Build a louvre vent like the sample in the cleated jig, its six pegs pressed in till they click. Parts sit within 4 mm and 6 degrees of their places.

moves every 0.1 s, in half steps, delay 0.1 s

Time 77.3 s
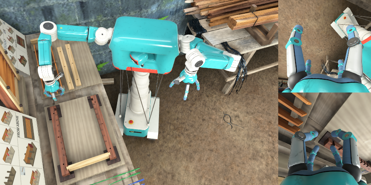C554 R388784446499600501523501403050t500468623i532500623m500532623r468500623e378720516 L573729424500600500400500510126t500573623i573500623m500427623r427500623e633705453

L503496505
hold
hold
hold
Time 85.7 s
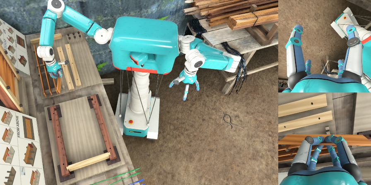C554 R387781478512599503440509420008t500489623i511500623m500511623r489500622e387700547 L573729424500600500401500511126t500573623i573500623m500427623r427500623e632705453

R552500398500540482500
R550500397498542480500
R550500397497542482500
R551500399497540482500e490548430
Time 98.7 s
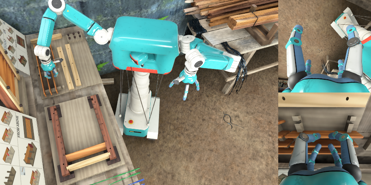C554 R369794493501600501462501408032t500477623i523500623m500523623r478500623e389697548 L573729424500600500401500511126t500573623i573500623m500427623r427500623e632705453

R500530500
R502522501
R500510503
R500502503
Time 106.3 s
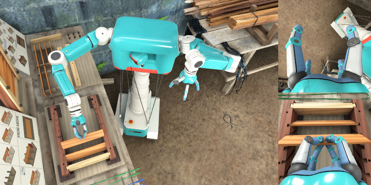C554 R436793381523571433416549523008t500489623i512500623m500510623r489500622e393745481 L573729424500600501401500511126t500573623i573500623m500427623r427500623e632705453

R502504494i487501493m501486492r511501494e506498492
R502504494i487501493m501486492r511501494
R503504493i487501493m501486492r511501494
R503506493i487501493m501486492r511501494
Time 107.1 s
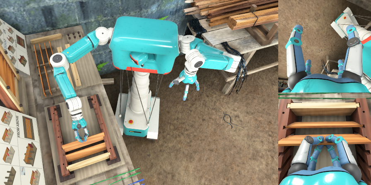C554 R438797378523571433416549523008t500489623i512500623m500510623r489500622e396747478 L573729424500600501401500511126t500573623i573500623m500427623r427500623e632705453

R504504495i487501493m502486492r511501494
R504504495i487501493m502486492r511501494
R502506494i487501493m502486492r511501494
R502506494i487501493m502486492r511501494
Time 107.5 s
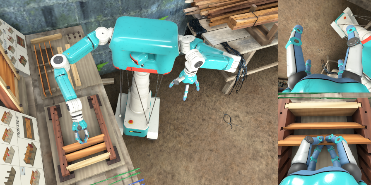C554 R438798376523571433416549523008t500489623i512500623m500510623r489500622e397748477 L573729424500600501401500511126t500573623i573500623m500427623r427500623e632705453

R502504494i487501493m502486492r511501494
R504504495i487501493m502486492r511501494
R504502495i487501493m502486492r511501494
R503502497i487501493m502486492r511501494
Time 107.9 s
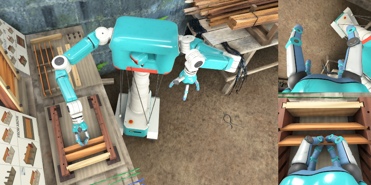C554 R439800374523571434416549523008t500489623i512500623m500510623r489500622e399749476 L573729424500600501401500511126t500573623i573500623m500427623r427500623e632705453

Ri487501493m502486492r511501494
Ri487501493m502486492r511501494
Ri487501493m502486492r511501494
Ri487501493m502486492r511501494
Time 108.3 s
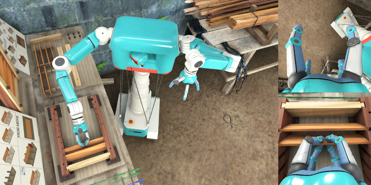C554 R439801374523571433416549523008t500488623i512500623m500510623r489500622e399750475 L573729424500600501401500511126t500573623i573500623m500427623r427500623e632705453

Rt500506497i490501495m501489494r508501496
Rt500502499i496500498m500496498r503500498
Rt500499500i501500500m500501500r499500500
Rt500498500i502500500m500502500r498500500
Rt500497500i503500500m500503500r497500500
Rt500496500i504500500m500504500r496500500
Rt500490500i510500500m500512499r490500500
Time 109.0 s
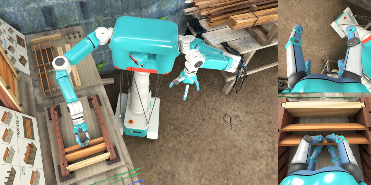C554 R439801374523571433416549523014t500485623i515500623m500513624r486500622e399750475 L573729424500600501401500511126t500573623i573500623m500427623r427500623e632705453

Rt500492500m500510500
Rt500495500i506500500m500507500r494500501
Ri502500500
R499494504
R495480516
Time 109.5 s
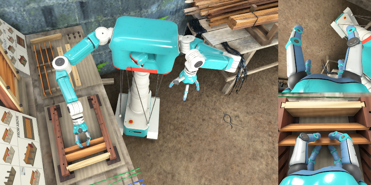C554 R439801374523571433416549523032t500477623i523500623m500523623r478500623e399750475 L573729424500600501401500511126t500573623i573500623m500427623r427500623e632705453

R489460532
R481436552
R474422567502496501500e449446556
R456436583507482503500
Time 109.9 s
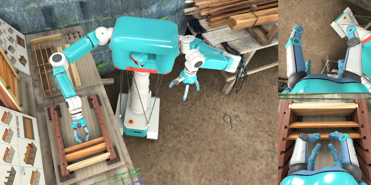C554 R437793380523571433416549523032t500477623i523500623m500523623r478500623e394745481 L573729424500600501401500511126t500573623i573500623m500427623r427500623e632705453

R442462594513468506500
R429482600518458510500
R428492598518454512500
R427496600518454512500
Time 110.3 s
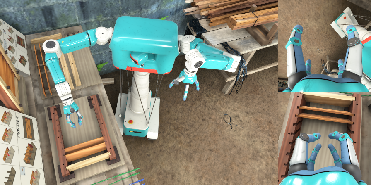C554 R426785399532577445411544510032t500477623i523500623m500523623r478500623e383735496 L573729424500600501401500511126t500573623i573500623m500427623r427500623e632705453

R427498600516454513500
R425498602516452515500
R428498598515454517500
R429498597512454517500
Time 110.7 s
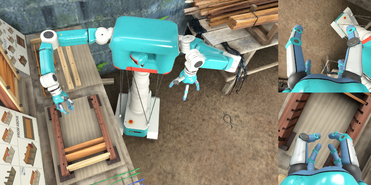C554 R410785421538586467408534483032t500477623i523500623m500523623r478500623e379729510 L573729424500600501401500511126t500573623i573500623m500427623r427500623e632705453

R427500600510454519500
R428500601509454520500
R428500601508454522500
R429498600508454522500
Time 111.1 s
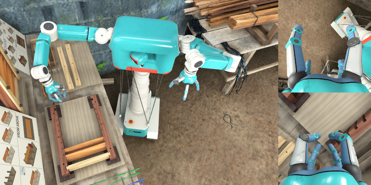C554 R394785443533593486414524455032t500477623i523500623m500523623r478500623e378722522 L573729424500600501401500511126t500573623i573500623m500427623r427500623e632705453

R431498598505456522500
R429500600502456523500
R430500603500454523500
R430498603498454522500e529444557
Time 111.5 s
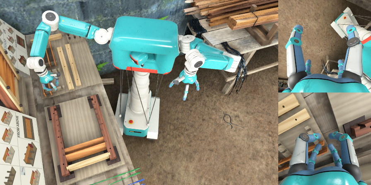C554 R379785464520598498430513430032t500477623i523500623m500523623r478500623e380711534 L573729424500600501401500511126t500573623i573500623m500427623r427500623e632705453

R432498597498456522500
R438504586496462520500
R452510569497470516500
R472518541498480509500
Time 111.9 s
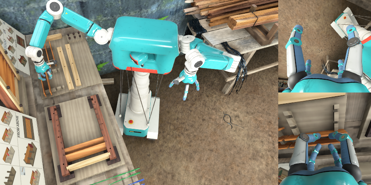C554 R364786485505600500454503411032t500477623i523500623m500523623r478500623e386700545 L573729424500600501401500511126t500573623i573500623m500427623r427500623e632705453

R489522517
R497514503
hold
R500498500
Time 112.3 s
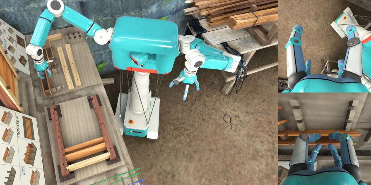C554 R360790490502600500462500407032t500477623i523500623m500523623r478500623e387699546 L573729424500600501401500511126t500573623i573500623m500427623r427500623e632705453

hold
hold
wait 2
R502512501502500501500
R502526501503500503500
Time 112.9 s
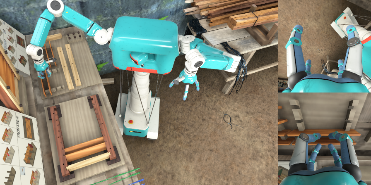C554 R360790490501600500462500407032t500477623i523500623m500523623r478500623e387699546 L573729424500600500401500511126t500573623i573500623m500427623r427500623e632705453

R502534501
R499536502
R499532502
R499522502
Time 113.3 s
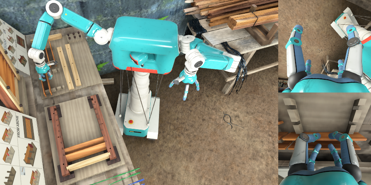C554 R360797490501600501462501407032t500477623i523500623m500523623r478500623e385702543 L573729424500600500401500511126t500573623i573500623m500427623r427500623e632705453

R502510501
hold
hold
hold
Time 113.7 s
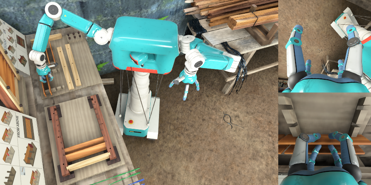C554 R360800490500600501462501407032t500477623i523500623m500523623r478500623e384703542 L573729424500600500401500511126t500573623i573500623m500427623r427500623e632705453

R500498500t500505500i495500500m500494500r506500500
hold
Rt500505500i495500500m500494500r506500500
Rt500505500i495500500m500494500r506500500
Rt500505500i495500500m500494500r506500500
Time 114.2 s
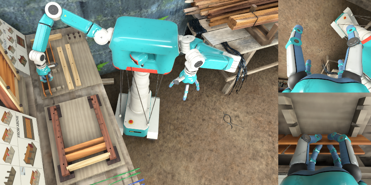C554 R360800490500600501462501407023t500482623i519500623m500518624r483500624e384703542 L573729424500600500401500511126t500573623i573500623m500427623r427500623e632705453

Rt500505500i495500500m500494500r506500500
Rt500505500i494500500m500494499r506500499
Rt500501500i494500500m500493499r503500499
Rt500502499i498500499m500497498r504500498
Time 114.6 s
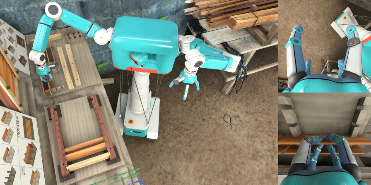C554 R360800490500600501462501407012t500487624i514500624m500512624r488500624e384703542 L573729424500600500401500511126t500573623i573500623m500427623r427500623e632705453

Rt500505497i493500496m500492496r509500496
Rt500509495i488500493m500488493r513500493
Rt500510495i486500492m500486492r515500492
hold
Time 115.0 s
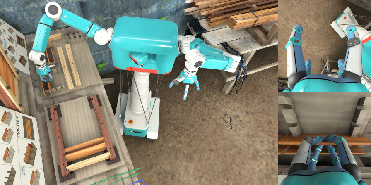C554 R360801490500600501462501407009t500488623i512500623m500511623r490500623e384703542 L573729424500600500401500511126t500573623i573500623m500427623r427500623e632705453

hold
R499474502i488500493
R500446500500502500500
R508416493501504498500
R519404480501510496500
